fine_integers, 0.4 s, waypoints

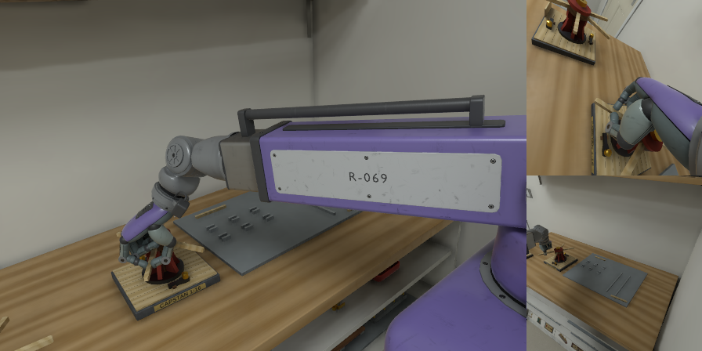R 584 274 91, -3 -4 -100, 56 83 -5, 0, tips 17 38 103, 19 57 103, 7 32 71, -8 28 65, -17 31 57. Base. Camera -27 439 498, 76 -54 -37, -60 -79 -7
58445,27366,9149,-9187,-29871,786,0,1729,3807,10336,1914,5675,10324,687,3246,7089,-775,2828,6459,-1712,3056,5689,0,0,0

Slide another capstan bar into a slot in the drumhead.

58824,27083,9164,-9179,-29837,872,0,1850,4126,10187,2024,5340,10160,682,3219,7151,-795,2852,6365,-1655,3069,5783,8,-12,0
